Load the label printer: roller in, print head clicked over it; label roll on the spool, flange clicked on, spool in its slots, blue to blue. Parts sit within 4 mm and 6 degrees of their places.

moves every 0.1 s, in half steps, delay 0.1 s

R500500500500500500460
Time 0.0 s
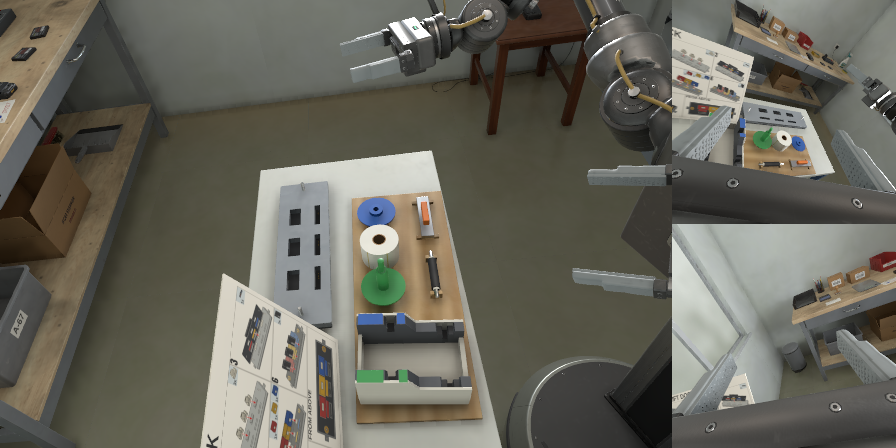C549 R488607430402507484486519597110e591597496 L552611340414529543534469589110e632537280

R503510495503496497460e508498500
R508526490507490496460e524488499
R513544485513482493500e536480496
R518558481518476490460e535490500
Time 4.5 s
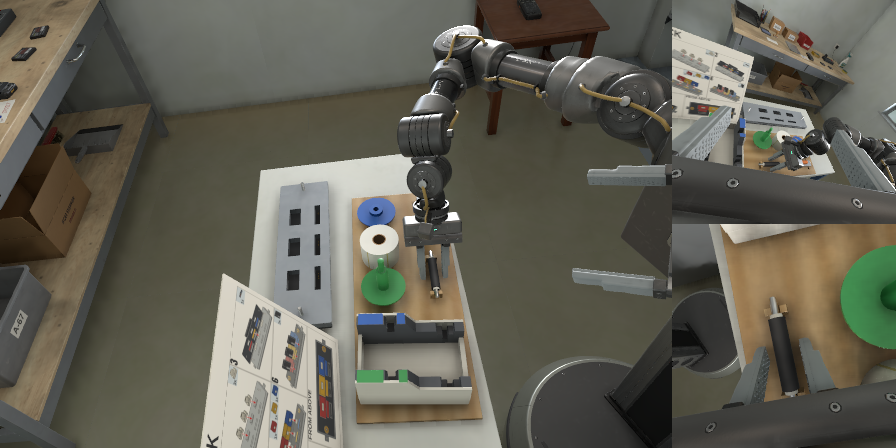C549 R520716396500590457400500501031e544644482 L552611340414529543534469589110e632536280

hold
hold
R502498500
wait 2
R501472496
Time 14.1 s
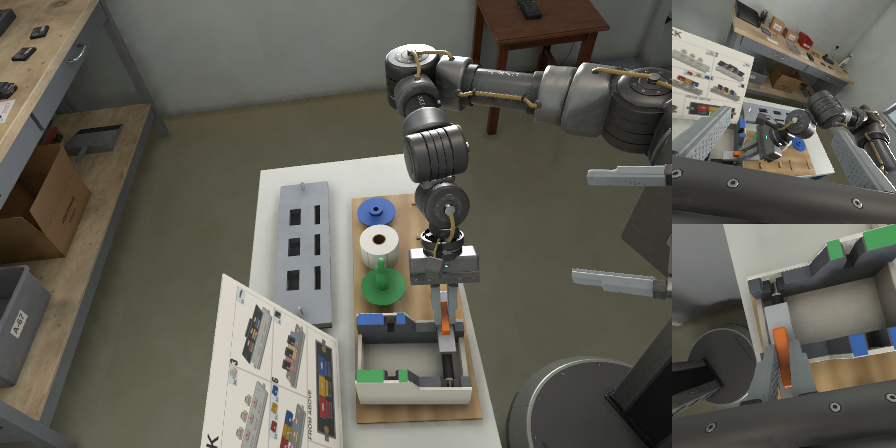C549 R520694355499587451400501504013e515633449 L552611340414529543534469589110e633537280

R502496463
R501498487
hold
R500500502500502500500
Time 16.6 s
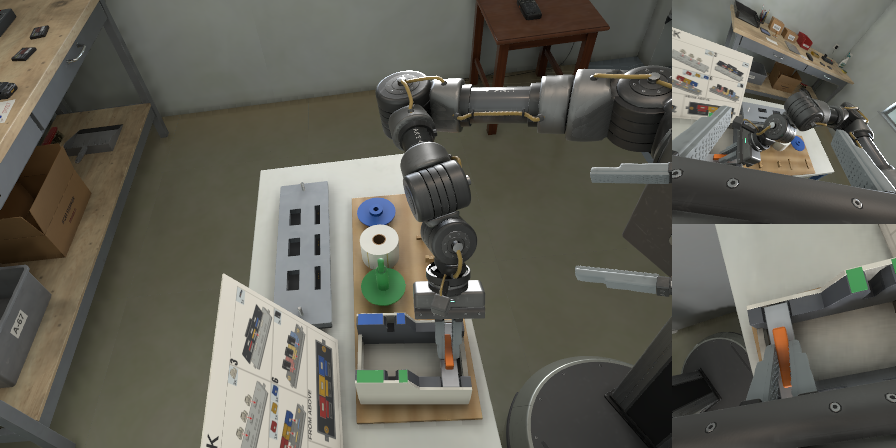C549 R520701345496587450400499506013e511639439 L553611341414529543534469589110e632536280

R500524498
R500512500
R500502500
R500494500
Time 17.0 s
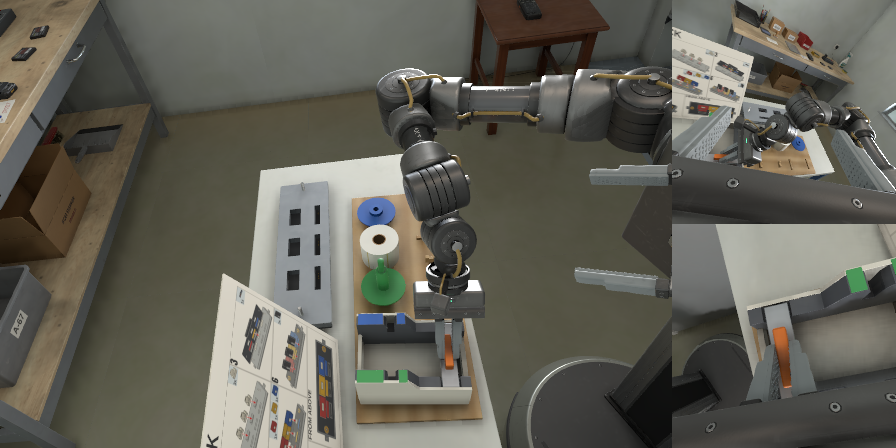C549 R520701345497586450400499506013e511639440 L552611340414529543534469589110e632537280

R500492500
hold
hold
hold
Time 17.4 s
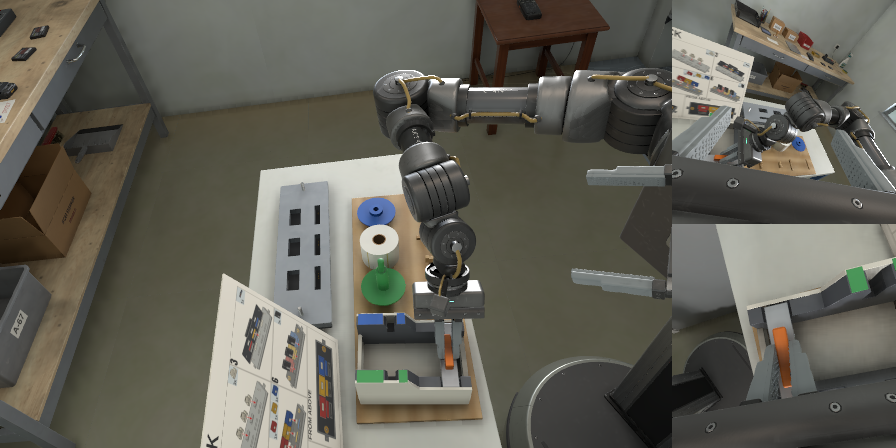C549 R520701345497587451400500505013e511638439 L552611340414529543534469589110e633537280

hold
R500496500502500500511
R500494502
R499476515
R499452533502502500540
R491434561502510502540
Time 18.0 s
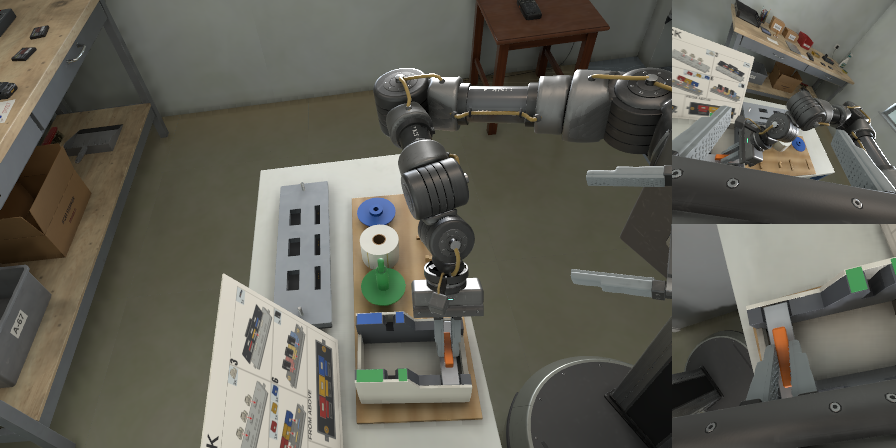C549 R519699347499587451400501505013e511638440 L551611340414529543534469589110e633537280

R482426584501522504540
R474438600503528503540
R468454602502530502540
R462468605504532499540
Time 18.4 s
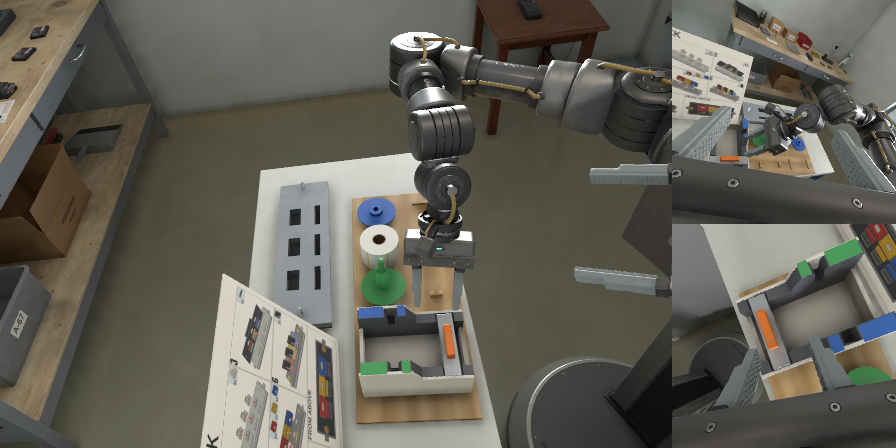C549 R515685364490587453402500520060e518629454 L553611340414529543534469589110e632537280

R463480607503534497537
R464496611502534500500
R466512610502534500500
R467532608502534500500
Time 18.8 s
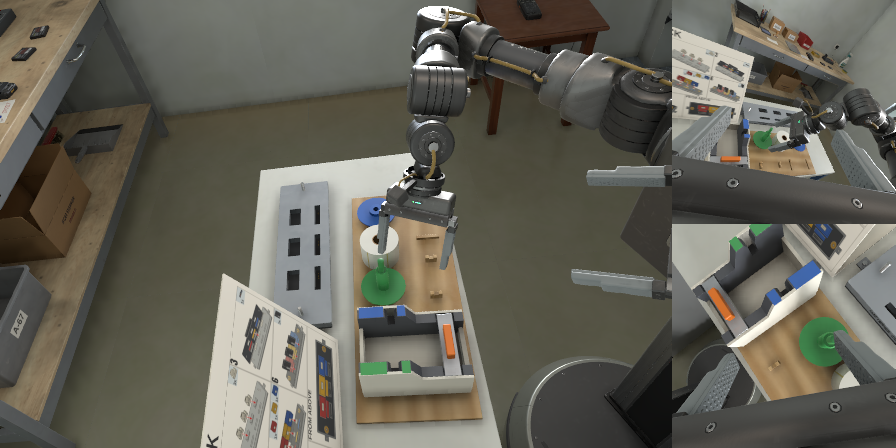C549 R507682386480588457410500543104e532627473 L552611340414529543534469589110e632537280

R466546604502532500500
R467558598502530500500
R470560593502528500500
R477550577502524500500
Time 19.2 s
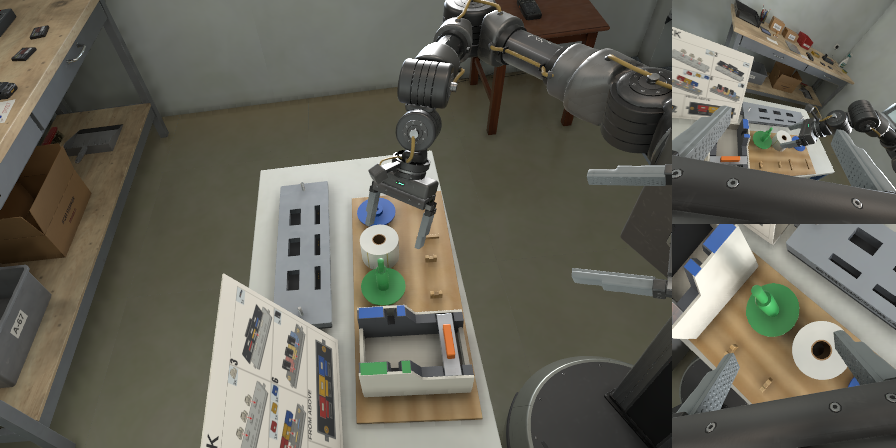C549 R501692408472589464422501562104e547629485 L552611340414529543534469589110e632537280

R484536557502518500500
R491520531
R496508509500504502500
hold
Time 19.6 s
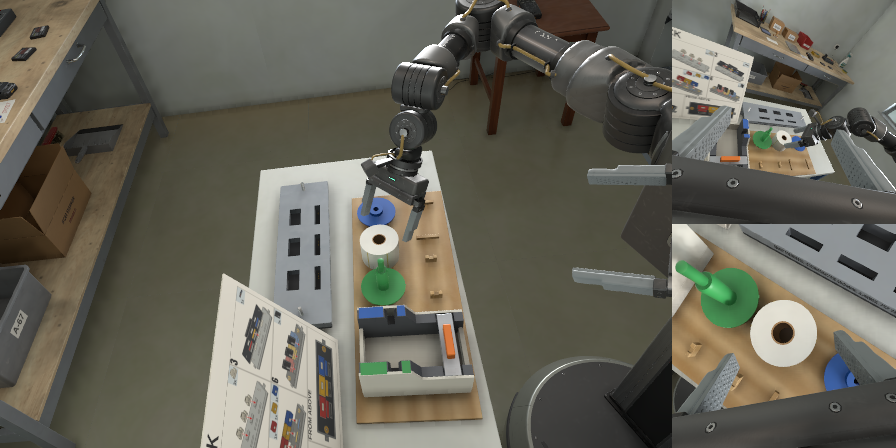C549 R497699418468589467429500570104e554629490 L552611340414529543534469589110e633537280

hold
hold
hold
R494518493498500502500
R487536487495500503500
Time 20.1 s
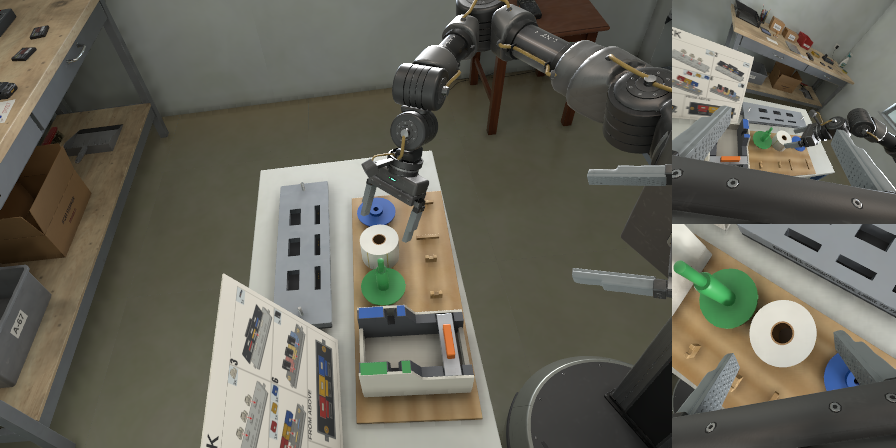C549 R497699418468589468429500571104e555629490 L552611340414529543534469589110e633537280

R484548483495500503500
R484548483495500503500
R486540485
R487528489
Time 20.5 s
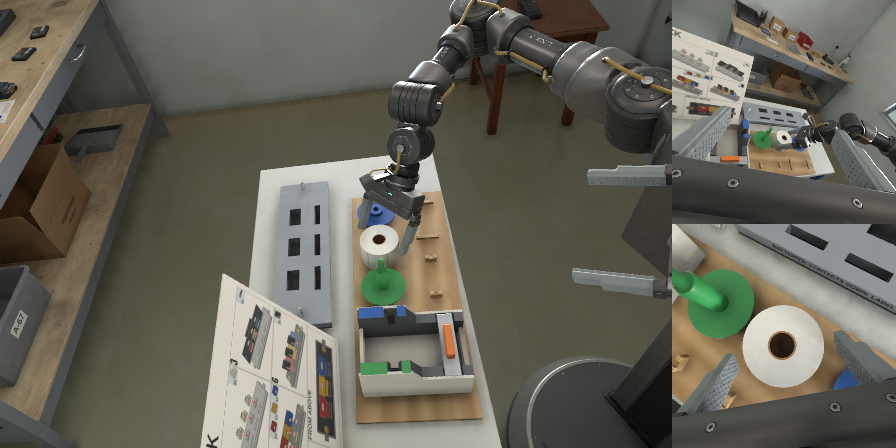C549 R494708415466587465429501571104e552631488 L552611340414529543534469589110e633537280

R494514493
hold
hold
R500500500500500502475
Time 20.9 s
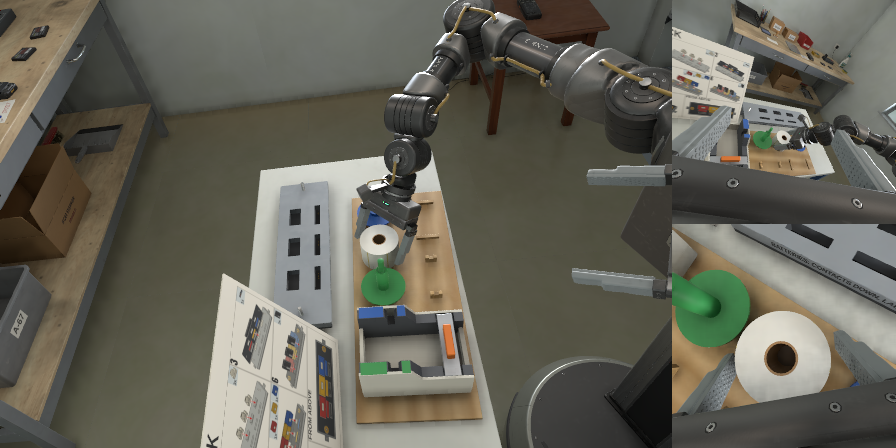C549 R493712413465587464429501571104e550632487 L552611340414529543534469589110e633537280

R500500500
hold
hold
hold
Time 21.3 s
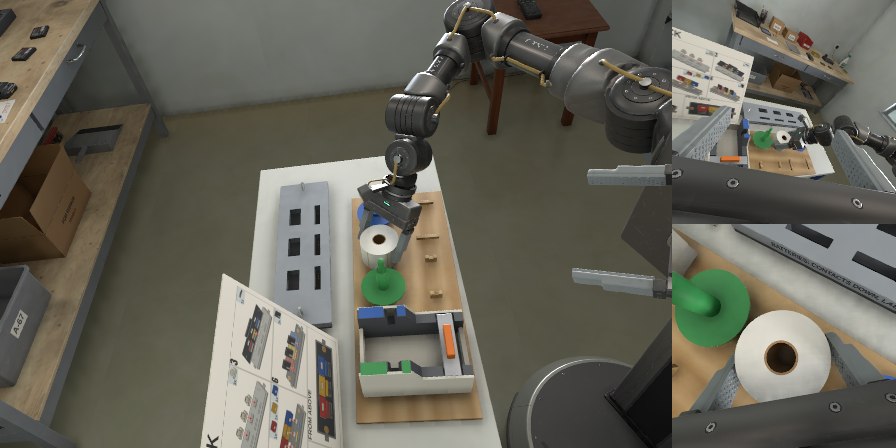C549 R493712413465587464429500571082e550632487 L552611340414529543534469589110e633537280

hold
R500498500500500500497
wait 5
R502496498
hold
hold
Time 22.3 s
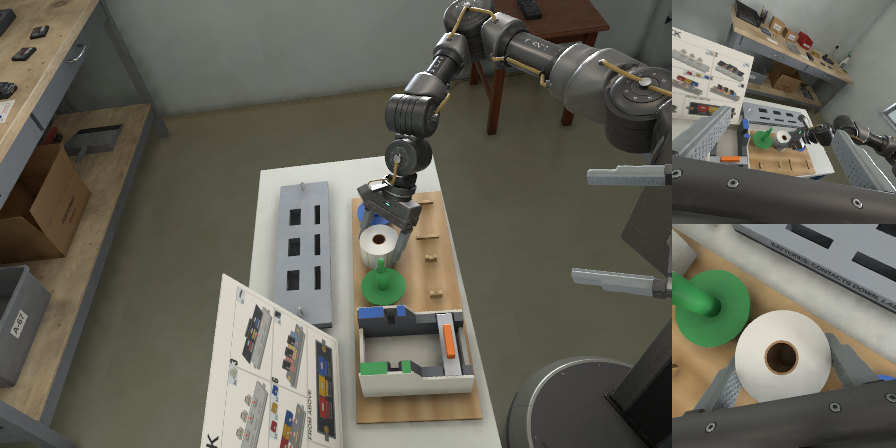C549 R493711413465587464429500571082e550632487 L552611340414529543534469589110e633537280

hold
R500474500
R500448500
R500424500
R503414495
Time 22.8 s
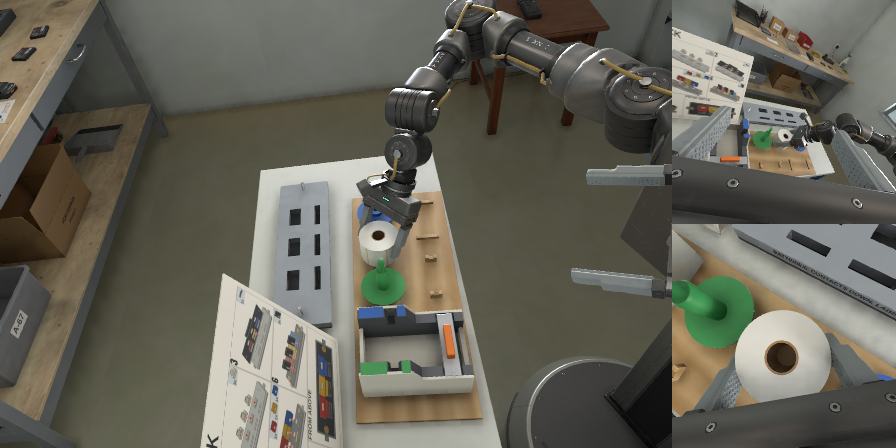C549 R493706413465587464429500571082e551631488 L552611340414529543534469589110e633537280

R501408487
R501408475
R498412455e456484471 Le498500500
R499424434e441478456
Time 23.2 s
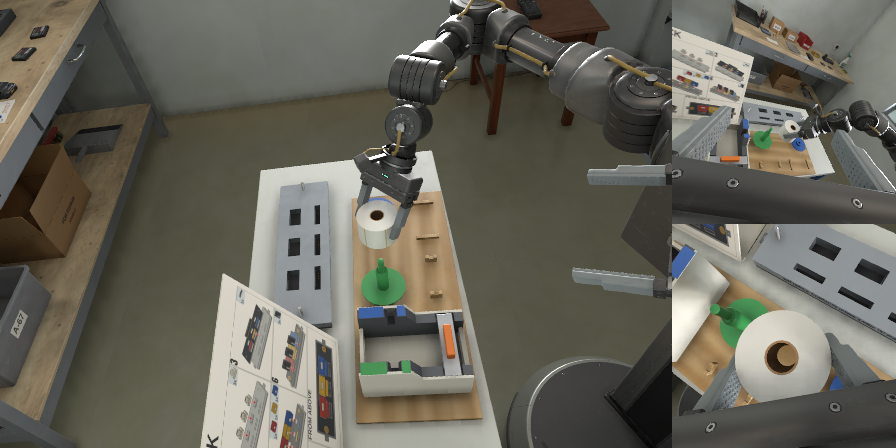C549 R493688411465586464429500571082e549628487 L552611340414529543534469589110e633537280

R500442418e426482443
R501468414e426488437
R501498424e440492444
R500518447
